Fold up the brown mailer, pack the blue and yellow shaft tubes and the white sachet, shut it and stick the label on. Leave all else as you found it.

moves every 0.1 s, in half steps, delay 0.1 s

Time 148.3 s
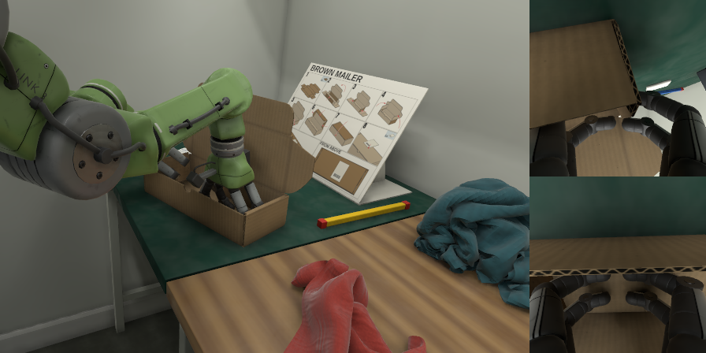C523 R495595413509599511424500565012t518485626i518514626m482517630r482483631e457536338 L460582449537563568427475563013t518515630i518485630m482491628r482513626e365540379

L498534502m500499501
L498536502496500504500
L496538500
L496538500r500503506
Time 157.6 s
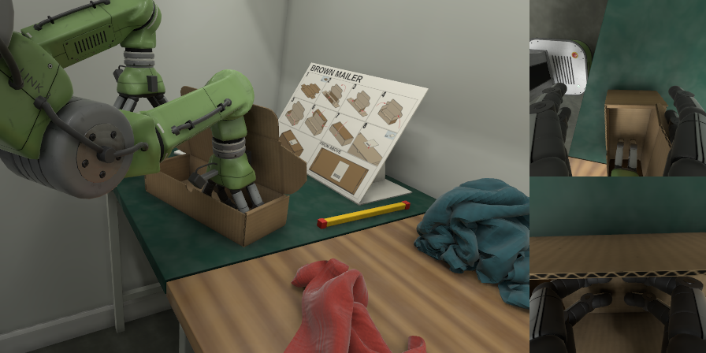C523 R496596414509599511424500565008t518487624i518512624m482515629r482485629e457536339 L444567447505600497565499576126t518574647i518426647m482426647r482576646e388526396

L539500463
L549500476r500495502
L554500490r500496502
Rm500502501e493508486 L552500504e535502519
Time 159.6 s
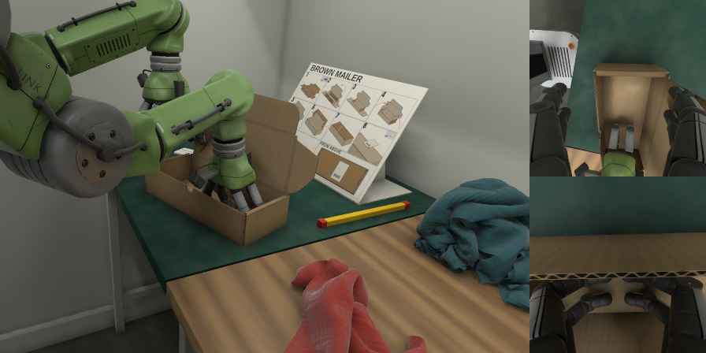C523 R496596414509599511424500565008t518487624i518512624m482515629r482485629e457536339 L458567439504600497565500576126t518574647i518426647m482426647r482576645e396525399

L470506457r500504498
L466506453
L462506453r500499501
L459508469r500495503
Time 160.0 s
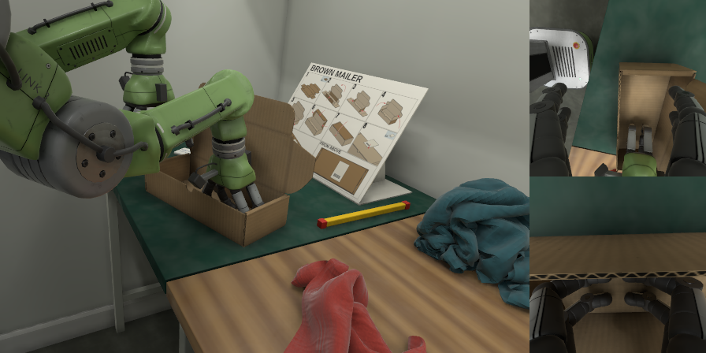C523 R496596414509599511424500565008t518487624i518512624m482515629r482485629e457536339 L451568429505600498565499576126t518574647i518426647m482426647r482581643e388527392

L456510496498500500500r500493503
L455510520496500500500r500494503
L455512530
L467510527498500500500
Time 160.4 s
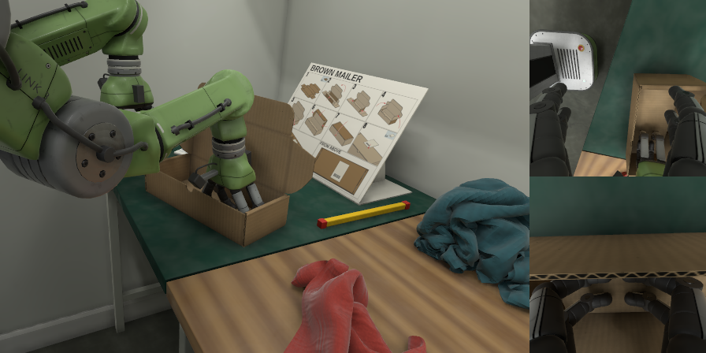C523 R496596414509599511424500565008t518487624i518512624m482516629r482485629e457536339 L441569429506600496565499576126t518574647i518426647m482426647r482575646e380528387

L486504513
hold
L504502502
hold
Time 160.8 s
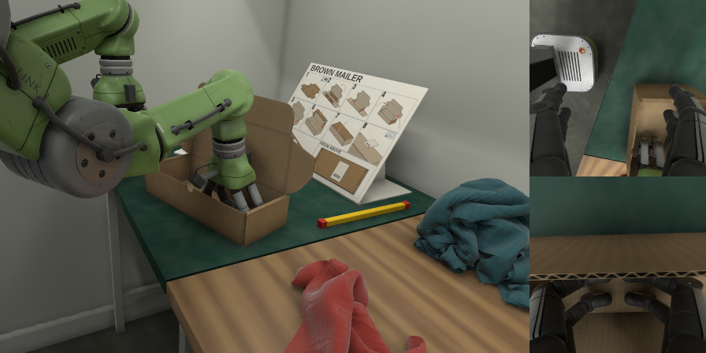C523 R496596414509599511424500565008t518487624i518512624m482516629r482485629e457536339 L438570431506600496565499576126t518574647i518426647m482426647r482574647e378528387

R499520486
R499490482
R501458478 L514500493
R505430478 L533498477502500502500
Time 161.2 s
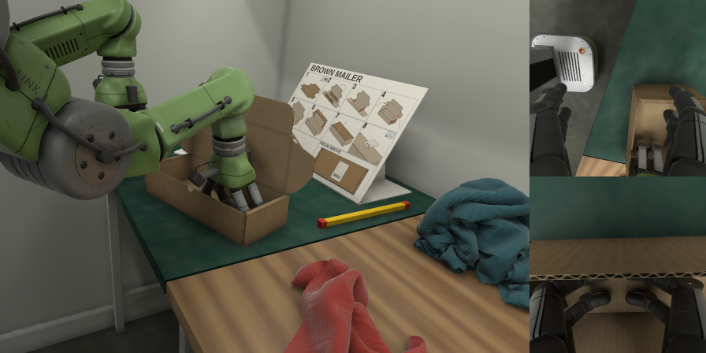C523 R496594412509599510424500565016t518484629i518516629m482517630r482483631e456536337 L438570432506600495565500576126t518574647i518426647m482426647r482574647e378529387

R511418472m500501501r500499500 L545496466
R518420459i500501500 L551498464
R526422451 L551512466500500502500
R530426445 L547534468500500506500
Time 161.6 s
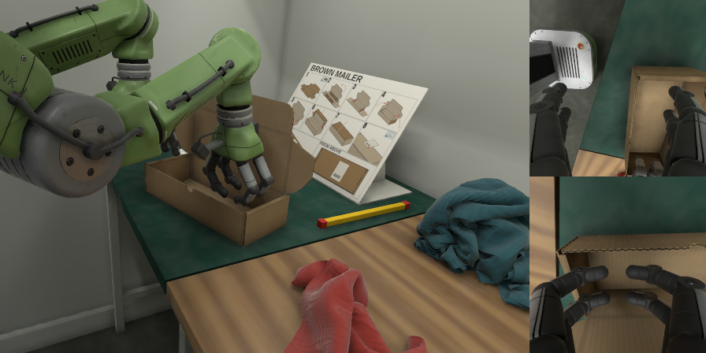C523 R499578406509599511424500565019t518482631i518518630m482518631r482482631e456533334 L448570426504600496565500576126t518574647i518426647m482426647r482574647e382528388

R526442457 L543550470500500508500
R513472476 L541554471498500506500
L539554473498500506500
R498500498 L535552475498500506500
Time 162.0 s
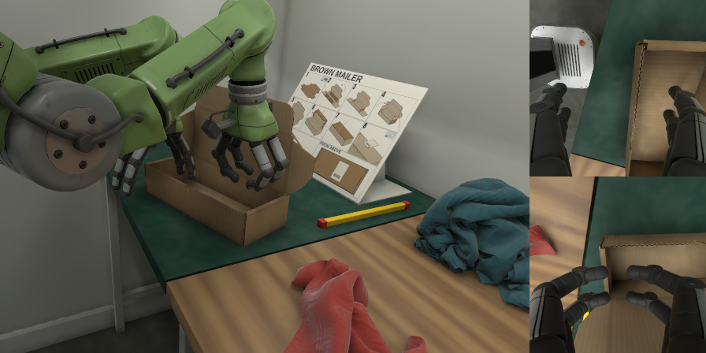C523 R503568399509599511424500565020t518482631i518518630m482518631r482482631e456530331 L458580419498600495565505576126t518574647i518426647m482426647r482574647e389529390

L525548481
L510542490
L500538496
L496538500
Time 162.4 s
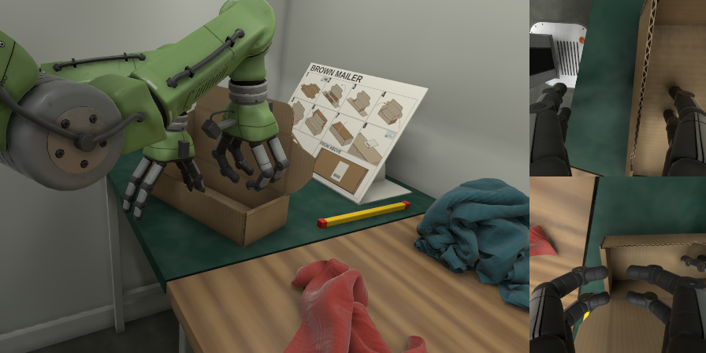C523 R503568399509599511424500565020t518482631i518518630m482518631r482482631e456530331 L463590416496600495565507576126t518574646i518426647m482426647r482574647e394531391

L494540498
hold
Lr500499500
L496530502490502510500
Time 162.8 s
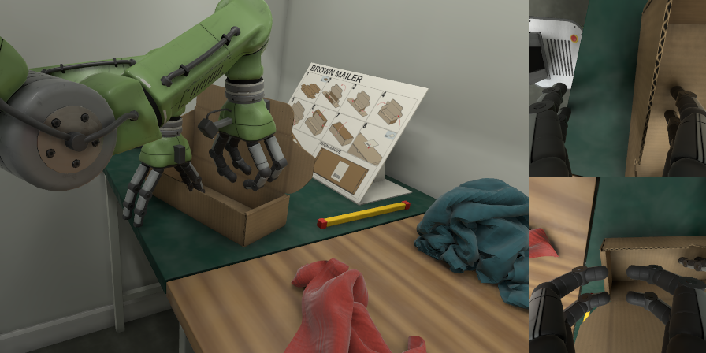C523 R502568398510599511424500565020t518482631i518518630m482518631r482482631e456530331 L462591416500600500564500576126t518575646i518426647m482426647r482576646e392533389

L496530502
Lt500499501r500498501
Lm500501500
R504504506
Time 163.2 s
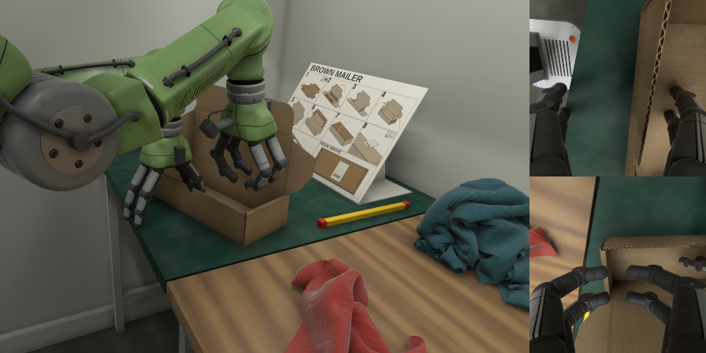C523 R502568398510599511424500565020t518482631i518518630m482518631r482482631e456530331 L463592416501600501564499576126t518575646i518426647m482425647r482575646e391533389

R506504508 Lt500498501
R506504508
hold
Lt500498502r500498501
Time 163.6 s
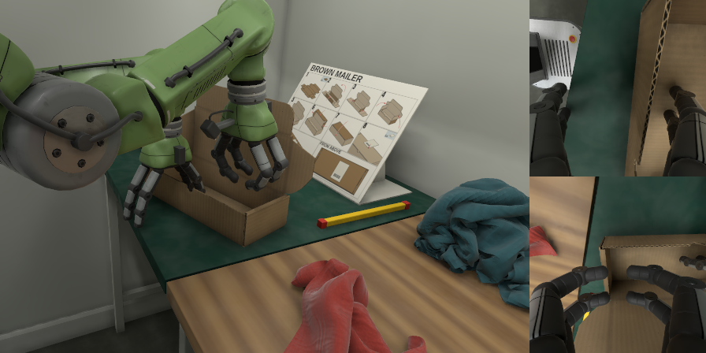C523 R503568399510599511424500565020t518482631i518518630m482518631r482482631e456530332 L463592416501600501564499576126t518574646i518426647m482425646r482575646e391533389

hold
Rt500499501i500501501m500502501r500499501 Lm500502501
Rt500489509i500510509m500511509r500490509 Lt500498501r500498501
Rt500471517i500530517m500530517r500470517 Lr500497501
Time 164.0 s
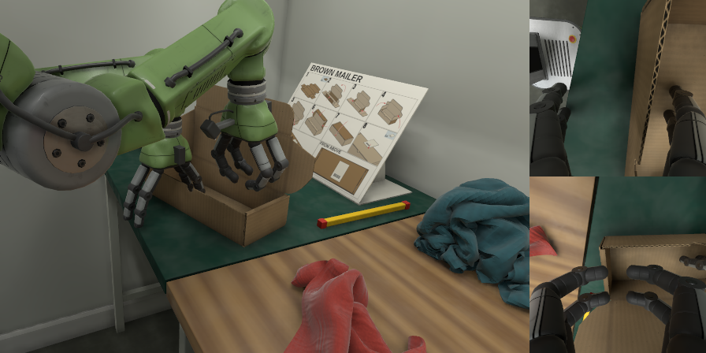C523 R503568399510599511424500565021t518482631i518518631m482519631r482482631e456530332 L463592416501600501564499577126t518575647i518426647m482426646r482574646e391533389

Rt500458515i500546515m500546515r500454515
Rt500460508i500542508m500541508r500458508
Rt500472500
Rt500484498i500514498m500514498r500486498
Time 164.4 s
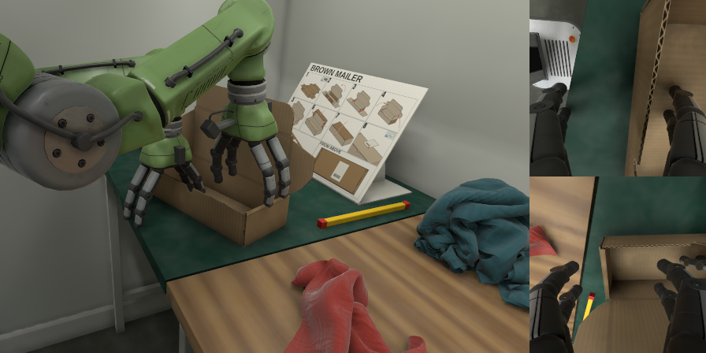C523 R503568399510599511424500565111t519437649i518564648m482564649r482436649e456530332 L463592416501600501564499577126t518574647i518426647m482426646r482574646e391533389

Rm500507498 Lt500497500
Ri500504499 Lr500497502
Lm500502501
R508500500498492500500i500501500
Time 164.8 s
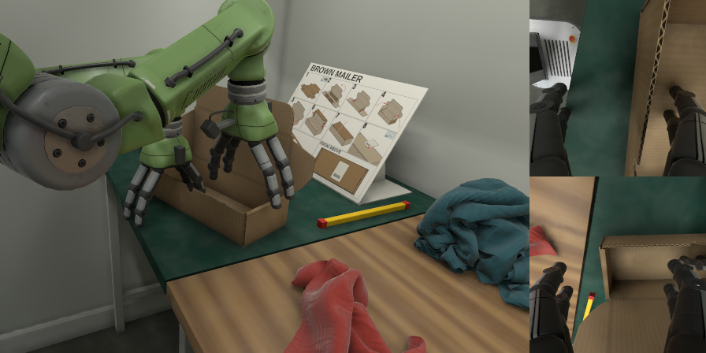C523 R503568399510599511424500565126t519426647i518573647m482573647r482427647e456530332 L463592416501600501565499576126t519574646i518426647m482426646r482574646e391533389

R518498489496472500500
R529496479494454502500
R533494473492448502500
R533494473490448500500
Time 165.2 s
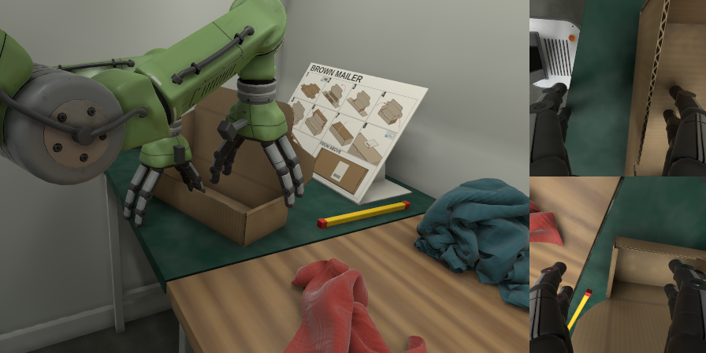C523 R506567395507599510411501545126t519426647i518574647m482574647r482427647e458528331 L463592416501600500565499576126t519574646i518426647m482426647r482574647e391534389

R531494475490448500500 Lt500497502r500497501
R531494477492446500500
R531494475492446500500
R531496475492446500500
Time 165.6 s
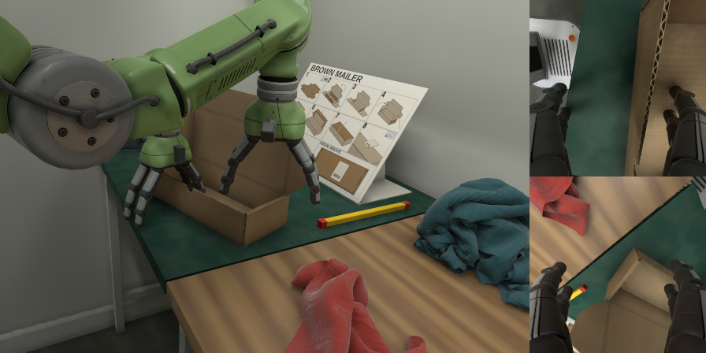C523 R512565389504600507400503508126t519426647i518574647m482574647r482427647e460524331 L463592416501600501565499576126t519574646i518426647m482426647r482574647e391534389

R531502477494444502500
R529506479498442502500
R529506479500440502500 Lt499497501
R529506479500440502500 Lm500502500
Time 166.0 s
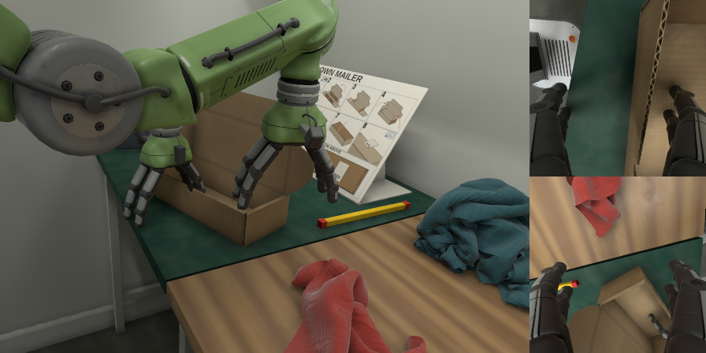C523 R518565383500600505406502466126t519426647i518574647m482574647r482427647e462521331 L463592416501600501565499576126t519574647i518426647m482426647r482574647e391533389

R531506483500440502500
R534506495498444502500
R539506519498456502500 Lt499497502
R534508545500470502500
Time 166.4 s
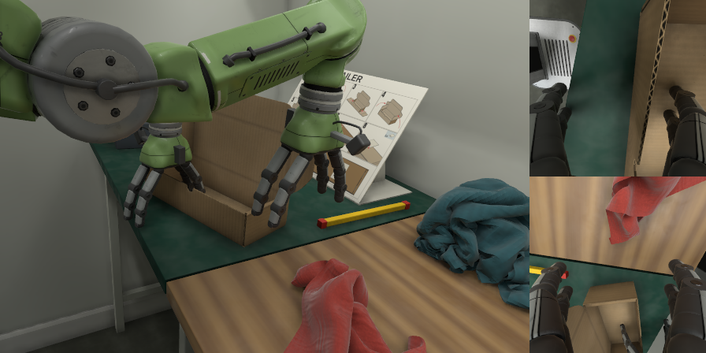C523 R524566380497600504428500431126t519426647i518574647m482574646r482427647e466518332 L463592416501600501565499576126t519574646i518426647m482427646r482574646e391534389

R518508561500484500500 Lt499496502m500501501
R492504560
R464502549
R451500526
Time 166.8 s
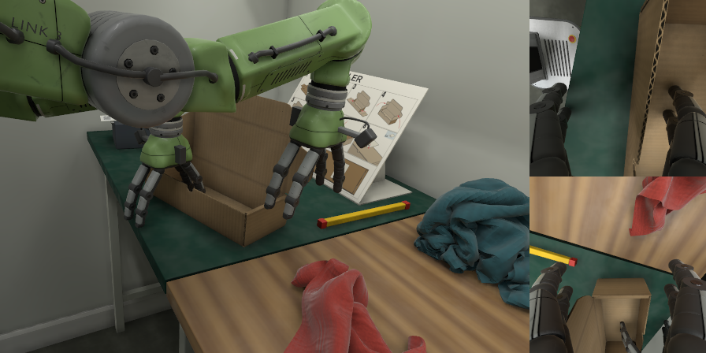C523 R526567391496600503436499424126t519426647i518574647m482574646r482426647e472516339 L463591416501600501564499577126t518573647i518426647m482426647r482573647e391533389

R456500492
R463502473
R463504471 Lt499497501
R457504484
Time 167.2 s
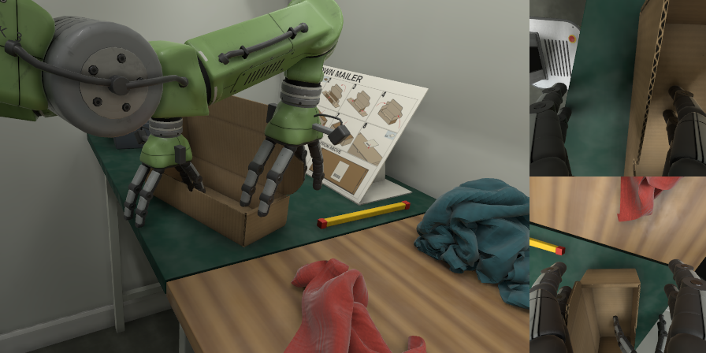C523 R516567389496600504435501424126t519426647i518574647m482574646r482425646e466517335 L463591416501600501564499577126t518574647i518426647m482426647r482574647e391533389

R452504500 Lt499497501
R453502516 Lm500501500
R459500531r500502501
R467502541r500503501 Lt499497501
